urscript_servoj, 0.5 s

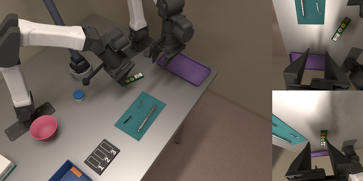R joints 69 12 104 39 88 -14, 203 58 869, 12 41 -91, -99 12 -7, 50. L joints 10 -11 115 73 87 100, 288 205 920, 3 -7 -100, -100 0 -3, 52. Camera 710 -277 1604, -46 38 -80, 69 73 -4
servoj([1.2031, 0.2085, 1.8202, 0.6782, 1.5348, -0.2501]) # right
rq_move(86) # right
servoj([0.1747, -0.1849, 2.0092, 1.2792, 1.5103, 1.7493]) # left
rq_move(78) # left

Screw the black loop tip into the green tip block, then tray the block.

servoj([0.9465, 0.2955, 1.6159, 0.9673, 1.4694, -0.7125]) # right
servoj([0.2513, -0.2961, 2.2549, 1.2378, 1.4192, 1.7029]) # left
